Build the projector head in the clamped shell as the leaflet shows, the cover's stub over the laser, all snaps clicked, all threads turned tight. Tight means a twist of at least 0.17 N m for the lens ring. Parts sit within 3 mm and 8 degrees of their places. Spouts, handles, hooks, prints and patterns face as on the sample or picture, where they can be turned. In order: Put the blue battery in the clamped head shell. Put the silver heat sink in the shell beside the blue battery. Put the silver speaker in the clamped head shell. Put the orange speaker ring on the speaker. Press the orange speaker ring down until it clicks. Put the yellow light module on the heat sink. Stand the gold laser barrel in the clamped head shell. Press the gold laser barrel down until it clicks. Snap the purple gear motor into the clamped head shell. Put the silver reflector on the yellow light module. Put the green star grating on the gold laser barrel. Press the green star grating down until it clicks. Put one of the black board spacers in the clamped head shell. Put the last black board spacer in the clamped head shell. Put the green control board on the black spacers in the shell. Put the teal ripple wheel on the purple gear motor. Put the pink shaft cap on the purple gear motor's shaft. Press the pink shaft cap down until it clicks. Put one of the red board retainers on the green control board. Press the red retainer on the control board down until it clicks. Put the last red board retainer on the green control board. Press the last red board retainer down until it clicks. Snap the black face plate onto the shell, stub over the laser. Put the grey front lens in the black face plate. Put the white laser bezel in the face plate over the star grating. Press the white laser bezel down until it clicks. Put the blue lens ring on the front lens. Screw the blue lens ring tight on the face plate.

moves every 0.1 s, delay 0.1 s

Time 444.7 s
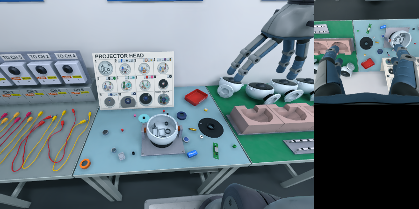C544 R572546328500600500400500492126t518426647i518574647m482574647r482426647e544472238 E496543

R500500500e498514499
Re498515499
Re498517499
Re498518500
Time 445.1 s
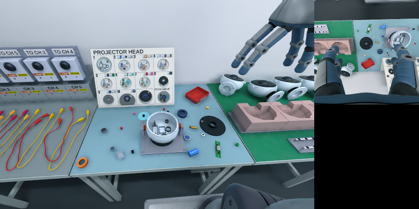C543 R575539328500600500400500492126t518426647i518574647m482574647r482426647e546471237 E496543

Re499519500
Re499520500
Re499521501
Re500521501
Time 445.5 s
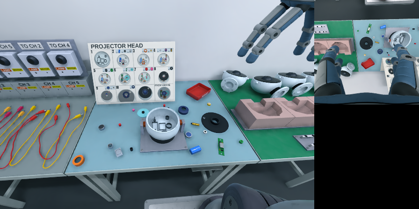C543 R573529326500600500400500493126t518426647i518574647m482574647r482426647e543468235 E496543

Re500521502
Re500521502
R500500499e501521503
Re501521503
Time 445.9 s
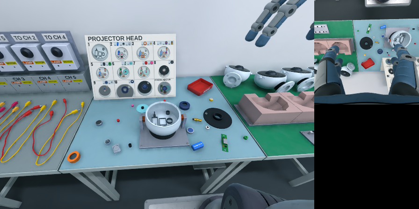C543 R568519328500600499400500493126t518426647i518574647m482574647r482426647e537470239 E496543

Re501521504
Re502521504
Re502520505
Re502520505
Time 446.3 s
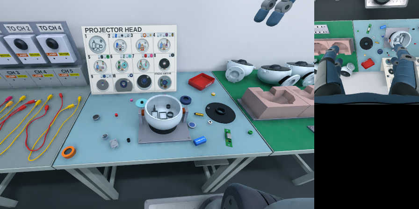C544 R571510325500600499400500492126t518426647i518574647m482574647r482426647e542470237 E496543

Re503520505
Re503520506
R499500500e503520506
Re503520506
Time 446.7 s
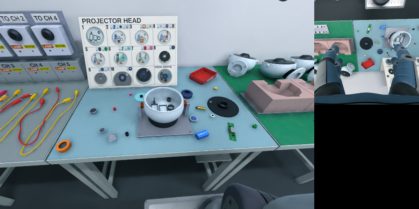C543 R569503324500600499400500492126t518426647i518574647m482574647r482426647e541470238 E496543

Re504520507
Re504520508
R500501500e504519507
Re503515506
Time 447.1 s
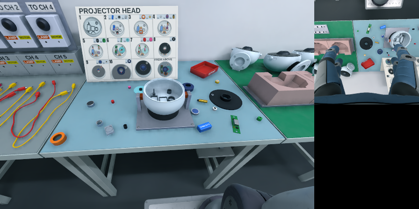C543 R571494324500600499400500493126t518426647i518574647m482574647r482426647e544469241 E496543

Re503512506
Re502510505
R500501499e502509504
Re502507503
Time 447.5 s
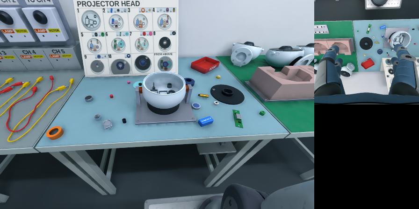C543 R572483327500600499400500492126t518426647i518574647m482574647r482426647e547465246 E496543

hold
Re501503502
hold
hold
